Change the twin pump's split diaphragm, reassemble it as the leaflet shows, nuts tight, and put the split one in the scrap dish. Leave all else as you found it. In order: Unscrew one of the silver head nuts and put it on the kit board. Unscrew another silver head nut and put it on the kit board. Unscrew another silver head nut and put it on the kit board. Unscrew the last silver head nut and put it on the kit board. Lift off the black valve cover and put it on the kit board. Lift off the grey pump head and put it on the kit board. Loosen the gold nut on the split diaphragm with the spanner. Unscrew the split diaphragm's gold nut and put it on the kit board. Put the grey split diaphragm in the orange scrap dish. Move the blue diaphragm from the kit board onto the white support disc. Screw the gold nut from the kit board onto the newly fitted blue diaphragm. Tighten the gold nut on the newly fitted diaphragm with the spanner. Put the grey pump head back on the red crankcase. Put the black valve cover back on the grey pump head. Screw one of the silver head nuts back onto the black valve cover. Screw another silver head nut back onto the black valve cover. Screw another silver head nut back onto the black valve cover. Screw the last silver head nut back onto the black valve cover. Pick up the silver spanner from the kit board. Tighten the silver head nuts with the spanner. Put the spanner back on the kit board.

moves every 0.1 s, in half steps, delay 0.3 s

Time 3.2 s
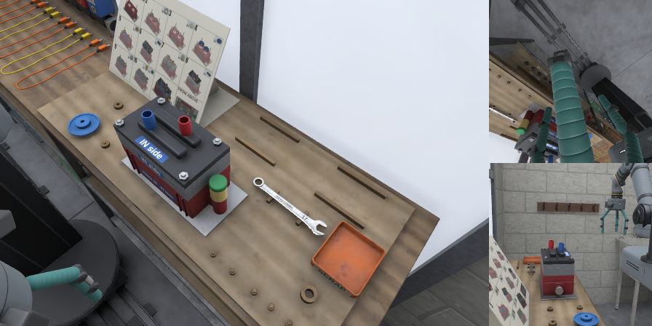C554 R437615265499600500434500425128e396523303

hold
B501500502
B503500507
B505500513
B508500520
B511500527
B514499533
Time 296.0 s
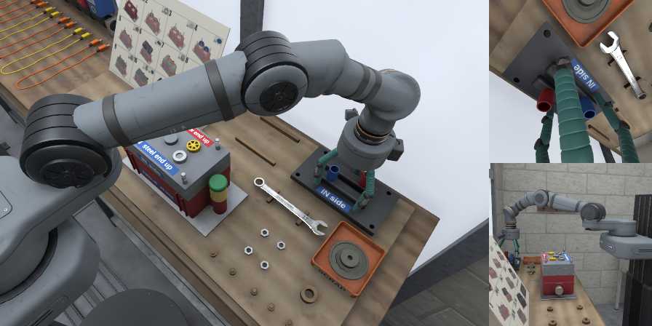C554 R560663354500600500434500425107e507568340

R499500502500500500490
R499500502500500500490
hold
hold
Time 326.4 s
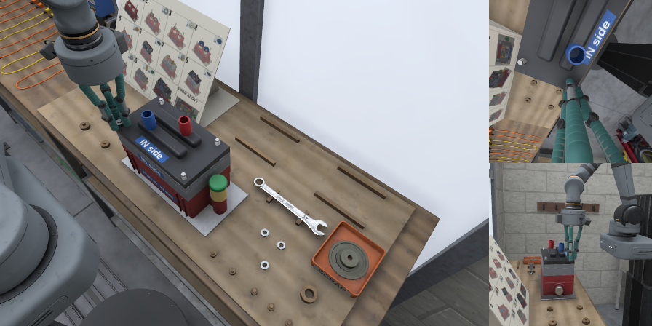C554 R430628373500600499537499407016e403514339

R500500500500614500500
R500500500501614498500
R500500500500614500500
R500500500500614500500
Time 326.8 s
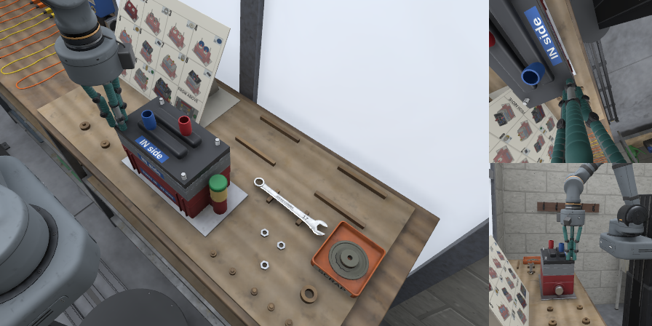C554 R430628373499600500453499412016e402515339

R500500500500614500500
R500500500500616500500
R500500500500606500500
R500500500500566500500
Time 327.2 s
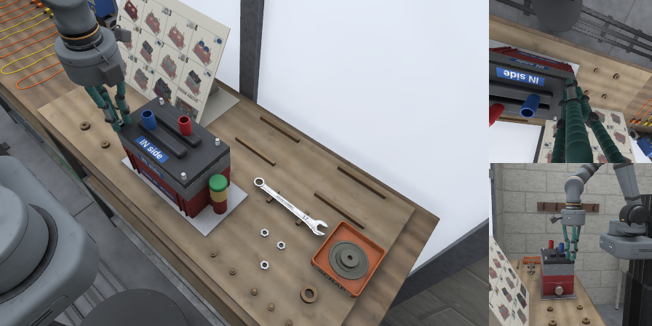C554 R430628373500600500402500480016e401516339

hold
hold
hold
R500498500500490500511
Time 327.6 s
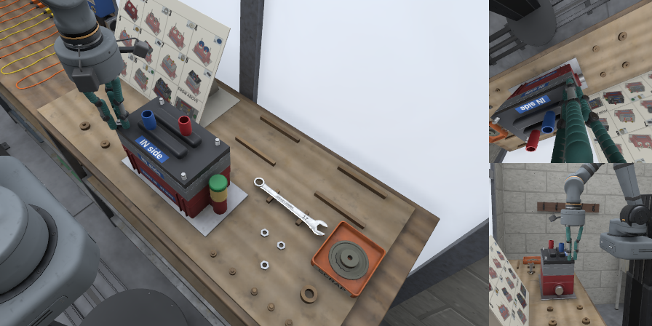C554 R430629373500600499409500541016e401516339

R500498500500476500500
R500496500500442500500
R500496500500410500500
R500498500500396500500
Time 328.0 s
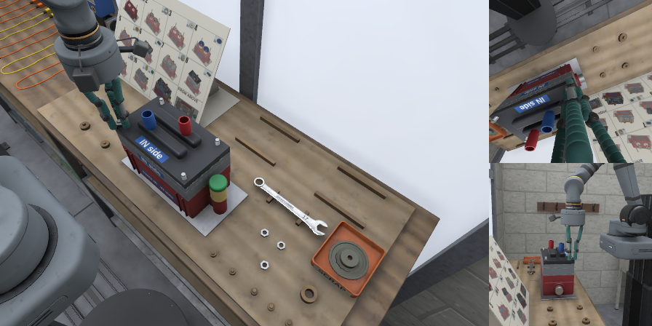C554 R430628373500600499407500536019e401516339

R500500500500392500500
R500500500500394500500e498502499
R500500500500392500500
R498500499500394500500
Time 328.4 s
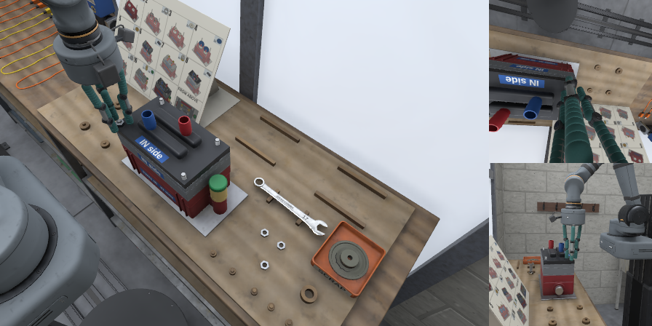C554 R430628373500600500405500470027e401515339

R500500500500394500500
R502500501500394500500
R500500500498394499500
R498500499498394499500
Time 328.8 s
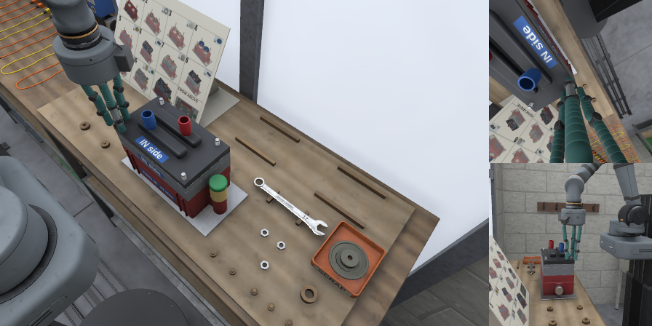C554 R430628373500600500457500410027e401515339

R500500500500394500500
R502500501500392500500
R500500500500398500500
R500502500500422500500
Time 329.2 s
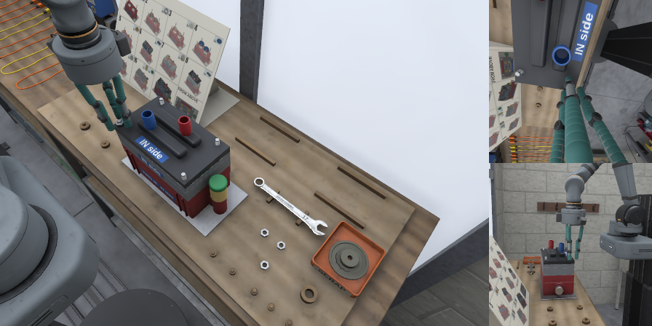C554 R430628373500600500536500407027e402515339

R500504500499448502473e499504504
R500504500499470502500
R498502499500490500500
R500500500500538500500
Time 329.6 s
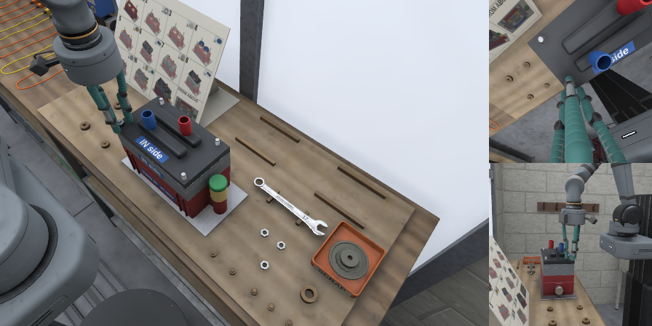C554 R430628373500600500586500449027e402514339

R500500500500584500500
R500500500500602500500
R500500500500606500500
R500500500500606500500
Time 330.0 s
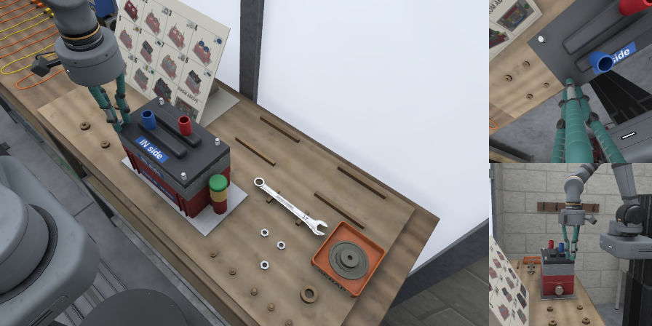C554 R430628373499600500579500439016e402515339

R500500500500606500500
R500500500500606500500
R500500500500606500500
R500500500500608500500
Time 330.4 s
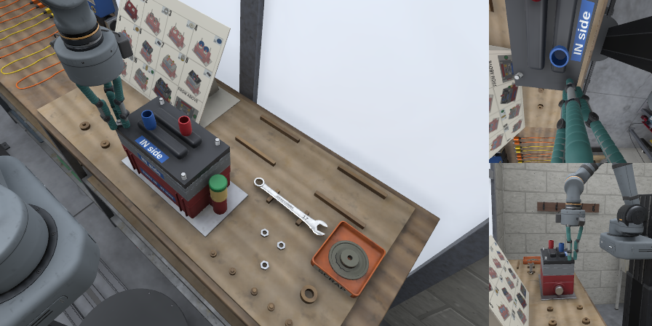C554 R430629373500600500511500401016e402515339

R500500500502608501500
R500500500502606501500
R500500500500602500500
R500500500500580500500
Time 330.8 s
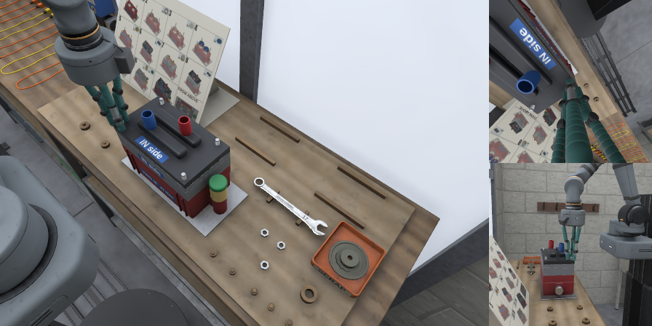C554 R430629373500600500435500424015e402515339

R500500500500560500500
R500500500500548500500
R500500500500546500500
R500500500500546500500
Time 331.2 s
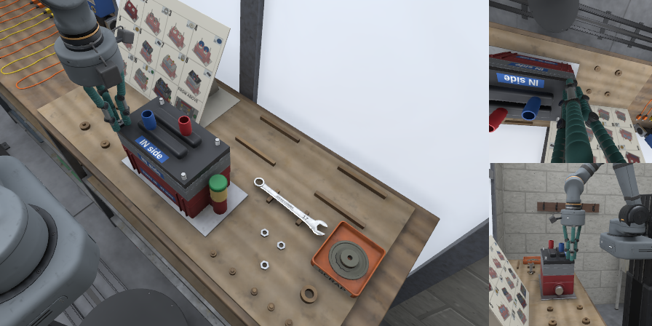C554 R430629373500600500402500481015e401516339

R500500500500544500500
R500500500500528500500
hold
hold
